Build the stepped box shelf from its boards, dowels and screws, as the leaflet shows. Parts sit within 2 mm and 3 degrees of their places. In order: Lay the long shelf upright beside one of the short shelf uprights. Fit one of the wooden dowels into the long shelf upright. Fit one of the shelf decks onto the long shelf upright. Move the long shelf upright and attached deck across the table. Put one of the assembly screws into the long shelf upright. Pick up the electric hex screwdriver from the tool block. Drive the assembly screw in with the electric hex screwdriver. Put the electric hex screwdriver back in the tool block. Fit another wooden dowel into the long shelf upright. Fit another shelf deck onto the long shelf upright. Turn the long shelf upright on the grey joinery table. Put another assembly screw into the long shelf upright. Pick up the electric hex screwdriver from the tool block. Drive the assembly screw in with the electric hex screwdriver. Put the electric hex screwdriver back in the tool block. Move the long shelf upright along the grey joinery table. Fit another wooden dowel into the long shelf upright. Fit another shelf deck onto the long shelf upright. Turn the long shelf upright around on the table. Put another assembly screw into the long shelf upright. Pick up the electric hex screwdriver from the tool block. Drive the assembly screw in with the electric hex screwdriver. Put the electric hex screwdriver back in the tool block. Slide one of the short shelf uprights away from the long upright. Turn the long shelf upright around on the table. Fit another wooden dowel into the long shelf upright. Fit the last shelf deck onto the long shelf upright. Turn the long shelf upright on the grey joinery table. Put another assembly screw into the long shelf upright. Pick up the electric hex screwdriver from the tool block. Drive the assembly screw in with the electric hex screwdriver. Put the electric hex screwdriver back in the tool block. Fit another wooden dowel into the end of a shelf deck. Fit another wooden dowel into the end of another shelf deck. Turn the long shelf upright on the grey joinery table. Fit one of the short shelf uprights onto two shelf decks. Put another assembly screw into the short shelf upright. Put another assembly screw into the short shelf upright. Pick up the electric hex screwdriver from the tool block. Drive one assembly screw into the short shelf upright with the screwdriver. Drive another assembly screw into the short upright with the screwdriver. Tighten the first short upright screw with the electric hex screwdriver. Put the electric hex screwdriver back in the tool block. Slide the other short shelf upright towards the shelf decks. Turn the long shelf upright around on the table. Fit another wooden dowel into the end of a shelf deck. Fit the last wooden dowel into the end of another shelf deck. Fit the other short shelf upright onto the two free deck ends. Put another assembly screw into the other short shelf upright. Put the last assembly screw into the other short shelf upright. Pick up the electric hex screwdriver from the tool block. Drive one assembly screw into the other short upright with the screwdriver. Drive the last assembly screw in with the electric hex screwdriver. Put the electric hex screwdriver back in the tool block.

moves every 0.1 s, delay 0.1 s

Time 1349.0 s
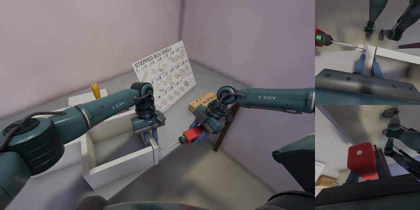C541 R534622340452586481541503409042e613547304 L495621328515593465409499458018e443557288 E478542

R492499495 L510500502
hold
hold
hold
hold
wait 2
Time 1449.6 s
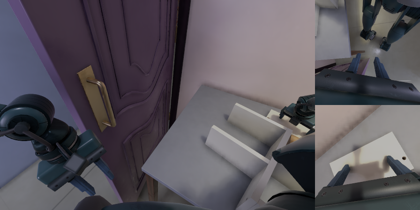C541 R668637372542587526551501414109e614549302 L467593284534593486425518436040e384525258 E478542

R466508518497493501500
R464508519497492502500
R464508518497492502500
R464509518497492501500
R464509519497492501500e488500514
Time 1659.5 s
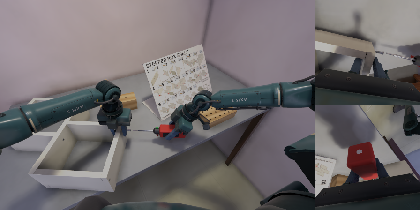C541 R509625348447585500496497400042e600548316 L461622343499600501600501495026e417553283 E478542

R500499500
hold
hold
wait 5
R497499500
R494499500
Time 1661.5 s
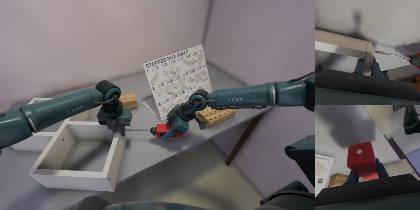C541 R506625348447585500496497400042e598548318 L461622343499600501600501495018e417553283 E478542

R496499500 L503500499
L504500499500501499500
R495499500 L505500499
R495499500
L506500499
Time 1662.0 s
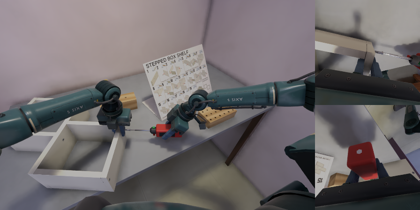C541 R506625348447585500496498400042e598548318 L461622343499600501600501496018e417553283 E478542

R495499500
hold
hold
hold
hold
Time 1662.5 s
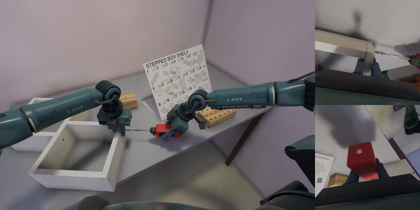C541 R506625348447585500497498400042e598548318 L461622343499600501600501496018e417553284 E478542

R494499500
hold
hold
R494499500
R493499500
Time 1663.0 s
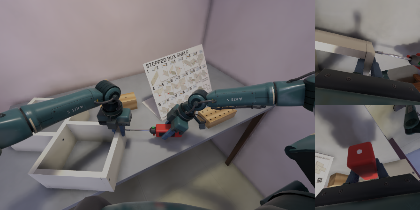C541 R506625348447585500496498400042e598548318 L461622343499600501600501496018e417553284 E478542

hold
hold
R494499500
R494499500
R494499500
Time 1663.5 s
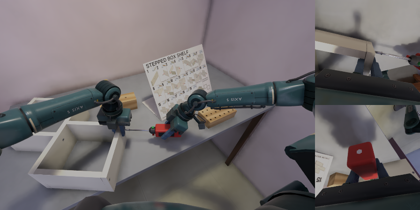C541 R505625348447585500497498400042e597548319 L461622343499600501600501496018e417553284 E478542

R494499500
hold
R495500500
hold
hold
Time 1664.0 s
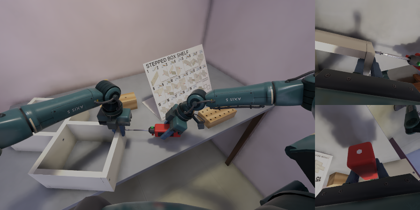C541 R504624348447585500497498400042e597548319 L461622343499600501600501496018e417553284 E478542

hold
hold
R497499500
hold
R497500500
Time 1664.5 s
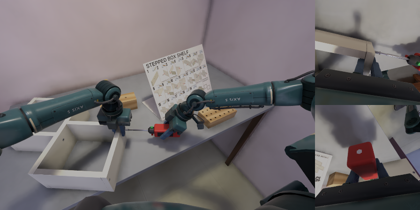C541 R504625348447585501497499400042e597548319 L461622343499600501600501496018e417553284 E478542

R497500500
hold
R496499500
hold
hold
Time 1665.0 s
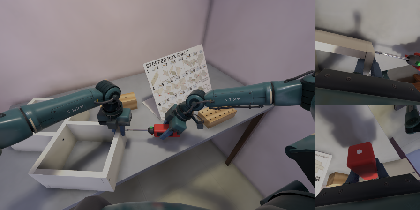C541 R504625348447585500497499400042e597548319 L461622343499600501600501496018e417553284 E478542

R496500500
hold
R495500500
hold
hold
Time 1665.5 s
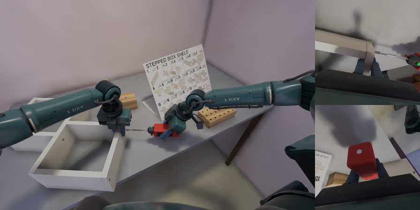C541 R503625348447585501497499400042e596549319 L461622343499600501600501496018e417553284 E478542

R495500500
hold
R495500500
hold
R494500500
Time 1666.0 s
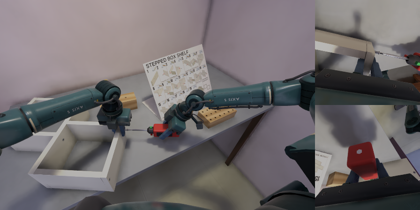C541 R503625348447585501497499400042e596549319 L461622343499600501600501496018e417553284 E478542

hold
hold
R494499500
hold
R494500500
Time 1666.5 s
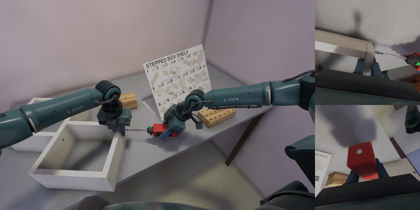C541 R503625348447585501497499400042e596549320 L461622343499600501600501496018e417553284 E478542

hold
R494500500
hold
R494500500
hold
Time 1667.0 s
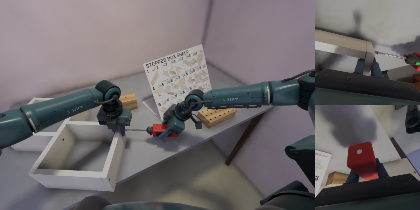C541 R502625348447585501497499400042e596549320 L461622343499600501600501496018e417553284 E478542

R494500500
hold
R494500500
hold
R494500499
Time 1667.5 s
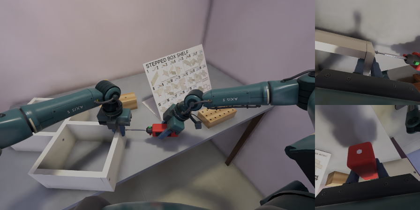C541 R502625348447585501497500400042e595549320 L461622343499600501600501496018e417553284 E478542

hold
R494500500
R494500500
hold
R494500499
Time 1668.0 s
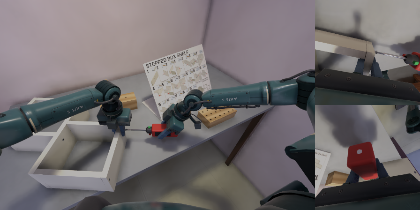C541 R501625348447585501497500400042e595549320 L461622343499600501600501496018e417553284 E478542

hold
R494500500
R494500500
hold
R494500499
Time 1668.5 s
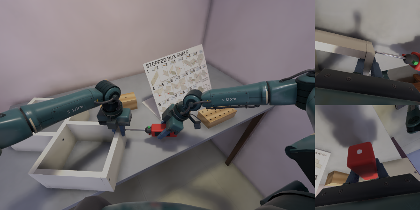C541 R501625348447585501497500400042e595549320 L461622343499600501600501496018e417553284 E478542

hold
R494500499
R494500500
hold
R494500499
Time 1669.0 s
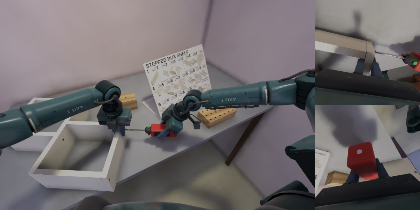C541 R500625348447585502497500400042e594549321 L461622343499600501600501496018e417553284 E478542

R494500499
hold
R494500500
hold
R494500499
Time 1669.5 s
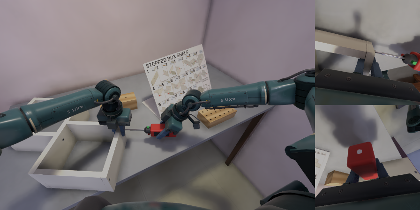C541 R500625348447585502497500400042e594549321 L461622343499600501600501496018e417553284 E478542

R494500499
R494500499
hold
R494500499
R494500499
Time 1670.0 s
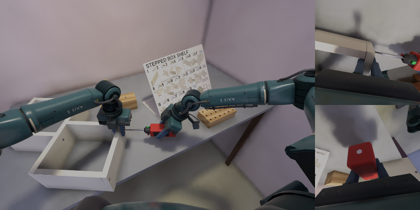C541 R500625348447585502497500400042e594549321 L461622343499600501600501496018e417553284 E478542

R494500499
R494500499
hold
hold
hold
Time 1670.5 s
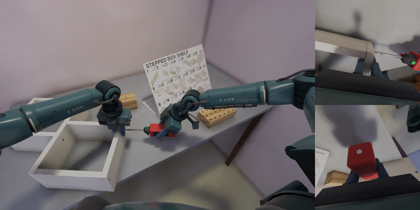C541 R499625348447585502497501400042e593549321 L461622343499600501600501496018e417553284 E478542

R495500499
L507500499
hold
hold
hold
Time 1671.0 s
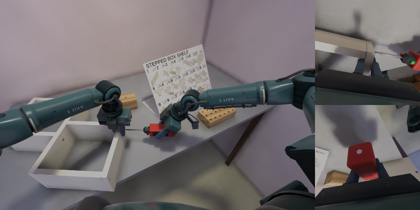C541 R499625348447585502497501400042e593549321 L461622343499600501600501496018e417553284 E478542

R496500499
L507500499500502498500
hold
hold
hold
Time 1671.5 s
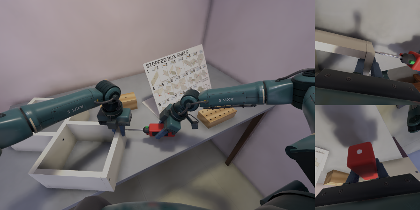C541 R499625348447585502497501400042e593549321 L461622343499600501600501496018e417553284 E478542

hold
hold
R496500499
hold
hold
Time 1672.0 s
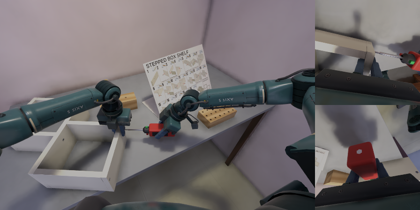C541 R499625349447585502497501400042e593549322 L461622343499600501600501496018e417553284 E478542

R495500499
hold
hold
hold
hold
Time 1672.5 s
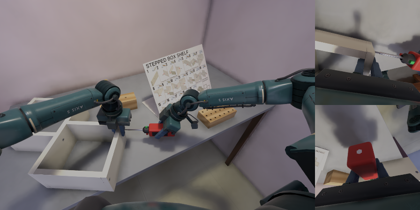C541 R498625349447585502497501400042e593549322 L461622343499600501600501496018e417553284 E478542

hold
hold
L509500498
hold
R495500498
hold
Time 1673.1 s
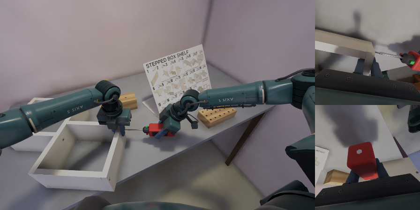C541 R498624349447585503498502400042e593549322 L461622343499600501600501496018e417553283 E478542

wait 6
R497500499 L507500499500502499500
R499500498 L505500499
R501500498 L503500499500501500500
R502500498 L501500499
R503500499497502500500e499497501
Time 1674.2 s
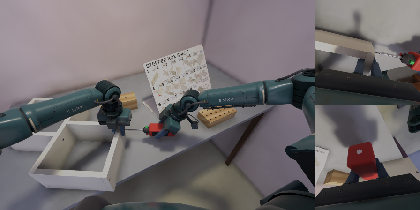C541 R499624348447585503497502400042e593549321 L461622343499600501600501496018e417553283 E478542

R503500499499502500500
R503500499500501500500
R503500500501501500500
R505500500501501499500 L501500499500500500500
R506499501501501499500
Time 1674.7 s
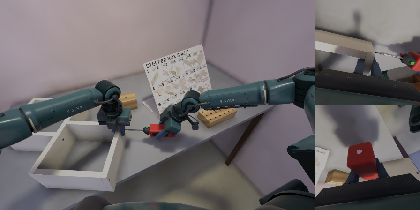C541 R499625348447584505496503400042e593548321 L461622343499600501600501496018e417553283 E478542

R507500501
R506499500
R506499499
R505499499
R503499499
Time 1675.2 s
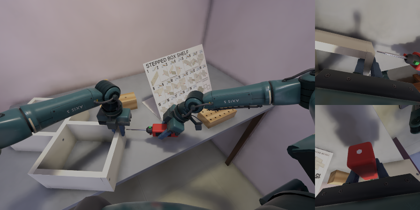C541 R502625348448585506495504400042e596548320 L461622343499600501600501496018e417553283 E478542

hold
hold
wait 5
R508494499 L501500499500500500522
R516487499
R516476499
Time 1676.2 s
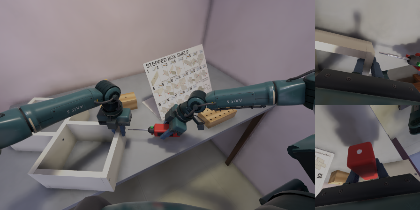C541 R504624348448585506496504400042e597547319 L461622343499600501600501496020e417553283 E478542

R511468499
R507469500
R505477500 L499498500
R503487500 L500488500
L500476500
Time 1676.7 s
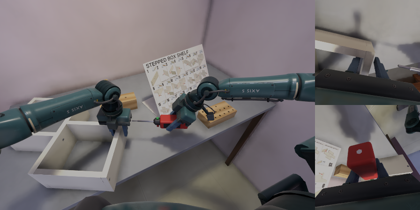C541 R510610348448585506496504400042e605542313 L461621342499600501600501496040e417553283 E478542

L500466500
L500461500
L500466500
L500475500
L500487500
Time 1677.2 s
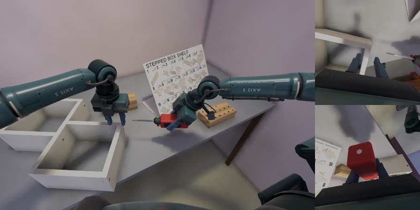C541 R510610348448585506496504400042e605542313 L461605343499600502600501496040e415544284 E478542

hold
hold
hold
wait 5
L504492487
L508484472
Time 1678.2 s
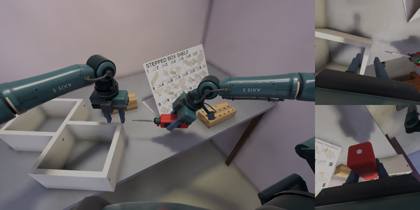C541 R510610348448585506496504400042e605542313 L461602343499600501600501496040e414543284 E478542

L511478460
L513477452
L515476448
L515477446
L515479445
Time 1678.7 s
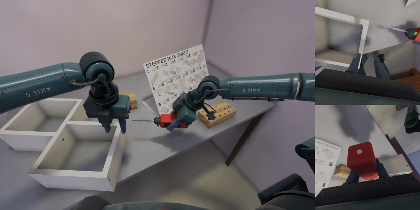C541 R510610348448585506496504400042e605542313 L467592324499600502600501496040e405538279 E478542

L515481445
L516482445
L516484444
L516486444
L515488446
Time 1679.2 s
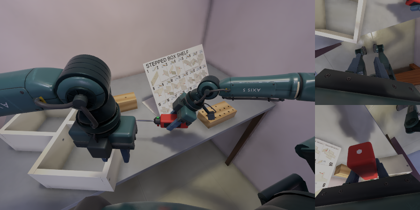C541 R510610348448585506496504400042e605542313 L476581292499600502600501496040e403532278 E478542

L512492455
L509495467
L506498482
L502499494
hold
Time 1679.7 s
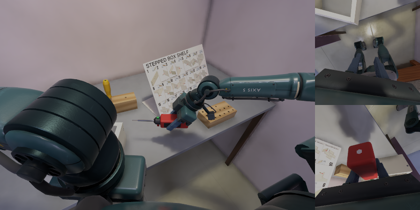C541 R510610348448585506496504400042e605542313 L482577272499600502600501496040e408528280 E478542

L500500500
R499498501501499499500
R493492505506494496500
R485484509511489492500
R476476512516484488500e473485523
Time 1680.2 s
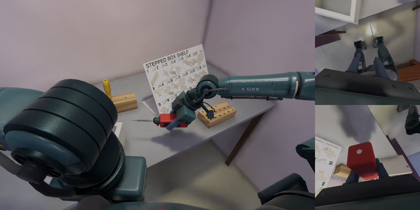C541 R509608349450586507499508400042e603542314 L482577271499600502600501496040e408528280 E478542

R469471514519480485500
R464469514520478484500
R461469512521478485500
R459470510521478485500
R457470508521478485500e448475515
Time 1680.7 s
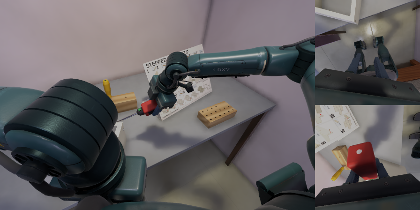C541 R492594355468592523540535415042e583533327 L482577271499600501600501496040e409528280 E478542

R455471506521479485500e445474511 Le500496499
R454472505521479485500e445477506
R454473504521478485500e447478501
R455476503521478485500e450479496
R456478502521478485500
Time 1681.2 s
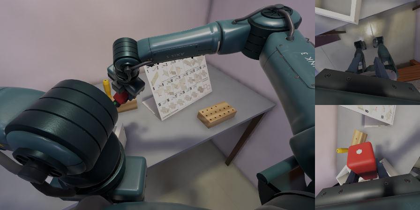C541 R468579358480585548579543457042e554520332 L482577271499600502600501496040e408527280 E478542

R458480501521478485500
R461483500520478485500
R463486499520478485500
R466490499521478485500
R471494499520479486500
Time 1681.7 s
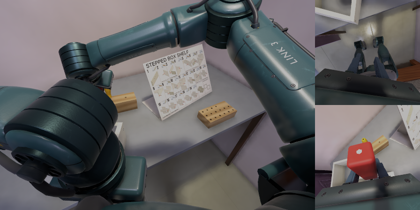C541 R448570359478570568596527503042e531513327 L482577271499600501600501496040e408527280 E478542

R479498499516483489500e482494491
R487499499511488492500
R494499500506493496500
R498500500
R500500500500500500500
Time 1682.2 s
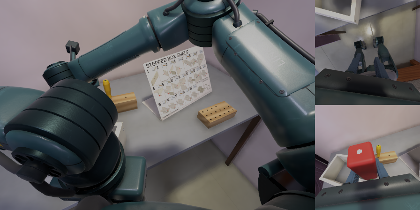C541 R435568358468553578593500538042e522511323 L482577271499600502600501496040e408527280 E478542

hold
hold
hold
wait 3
R507503513
R513508528
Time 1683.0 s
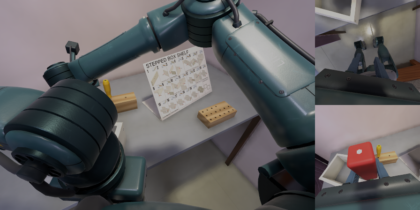C541 R435568358468553578593500538042e522511323 L482577271499600501600501496040e408527280 E478542

R519513542501501500500
R522515549
R524516552500501500500e518514510
R524515552500501501500e515513508
R524515552501501501500
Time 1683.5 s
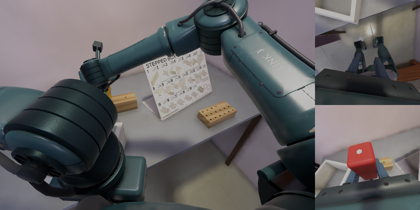C541 R444575380469553579593500536042e531517328 L482577271499600502600501496040e408527280 E478542

R523515551501501500500
R518513545
R511511538
R502509530
R495507523500501501500
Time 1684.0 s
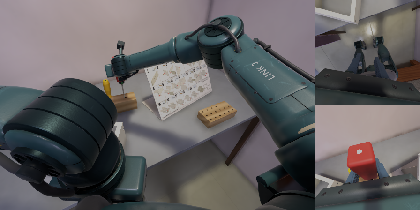C541 R454583406470552580594500535042e534527331 L482577271499600502600501496040e408527280 E478542

R494503512
hold
hold
R500498499
R500500500
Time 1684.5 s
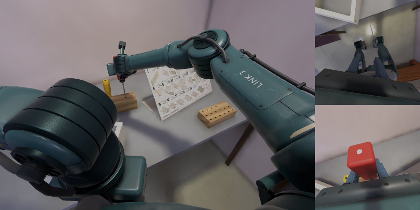C541 R453585413470552580594501534042e530532331 L482577271499600502600501496040e408527280 E478542

R499504500
R499508500
R499510500
R500509500500499500500
R500508499e497501500
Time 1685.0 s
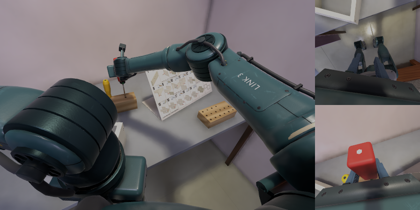C541 R453588413470552580594501534042e529534331 L482577271499600502600501496040e408527280 E478542

hold
hold
hold
R499508499499500500500
hold
